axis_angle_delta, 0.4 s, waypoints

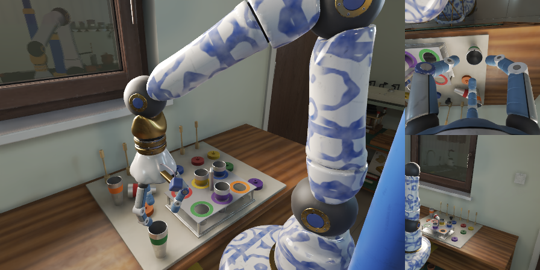R 314 210 149, 0 -1 -100, 55 83 -1, 56, tips 0 -36 147, 31 18 146, -31 18 147. Base. Camera -76 410 522, 69 -59 -42, -65 -76 0

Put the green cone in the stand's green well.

position: 0.0 0.2 -3.1; rotation: 0.93 -0.24 -0.26 0.4; gripper: 5.6; thumb: 0.0 0.0 0.0; index: 0.0 0.0 0.0; middle: 0.1 0.0 0.0
